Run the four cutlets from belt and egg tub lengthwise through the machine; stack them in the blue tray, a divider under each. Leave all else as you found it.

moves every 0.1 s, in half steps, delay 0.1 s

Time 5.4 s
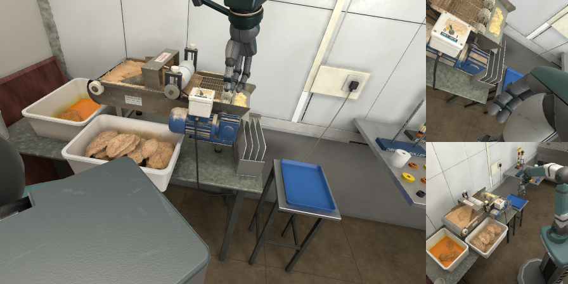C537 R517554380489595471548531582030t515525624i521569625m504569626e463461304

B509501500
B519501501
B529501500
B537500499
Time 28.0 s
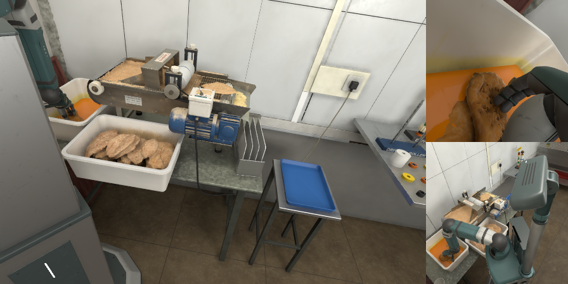C537 R346667493508599513468491594065t515508625i521588625m504587626e358531445

R499508503493500498500t500501500i501500500m500499500
R501508502491500499500t500507500i500496500m500497499
R499506504491500499500t500513499i500490500m500493499
R500506506t500517499i500488500m501493499
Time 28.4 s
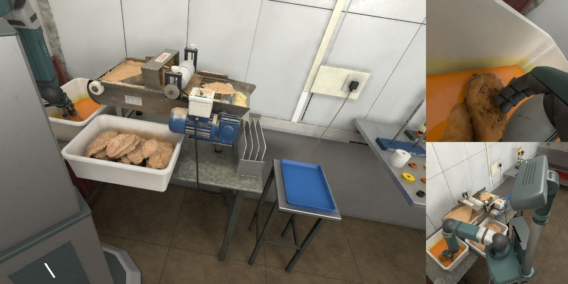C537 R346667494509599510468493595064t516508625i521588625m504586625e358531445

R500506506493498498500t500516499i500489500m501493500
R499506504490498497500t500514498i500489499m501492499
R499506504490500497500t500511498i500489499m500491500
R499506504491500499500t500507499i500492500
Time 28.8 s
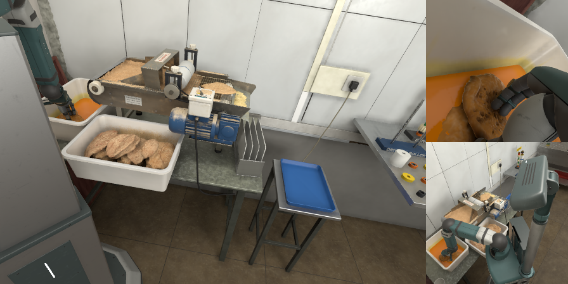C537 R346667495510599507467496594044t516521624i521579625m504580624e358530444

R499506503491500499500t499504499i500495500
Rt499502500
R502508499t499502500i500497500
Rt499501500i501498500
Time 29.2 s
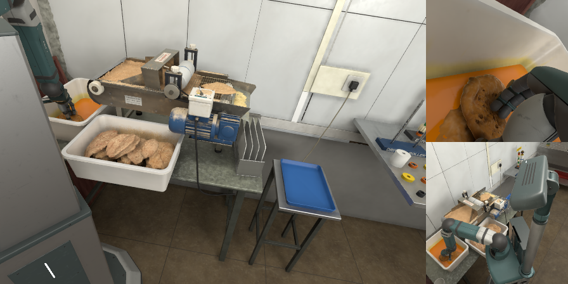C537 R345667496510599505468499595042t516520624i520577625m504576625e357530444

Ri501499500m500498500
Rt499501500
Rt499503500i500498500
R501508502497500499500t500509499i500495500m500496500
R499510504500500500500t500515497i500491499m500494499
R497510505502500499500t500517497i500490499m501494499
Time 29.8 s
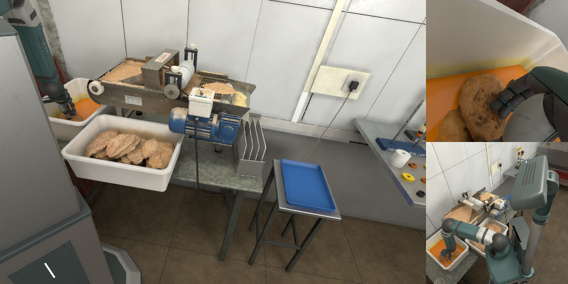C537 R345667497510599505468498595042t516518624i521576625m504575625e357530444

R499508504502500499500t500516497i500491499m501494499
R499508503502500499500i500492499m501495500
R499510503503500501500t500513498m500495500
R497510505504500501500t500513497i500493498m500495499
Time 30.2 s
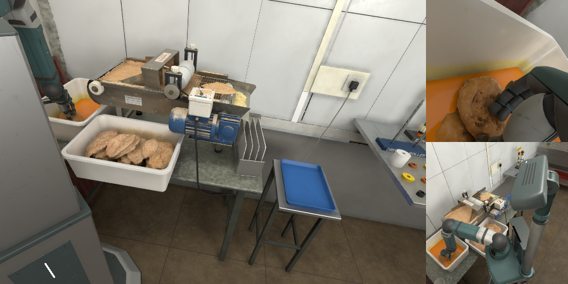C537 R345667498509599509467494594032t516524624i521571625m504571624e357531444

R497510505504500501500t501514497i500493499m500494499
R497510505504500501500i500493499
R497508505504500501500t501514497
R497508505i499493499
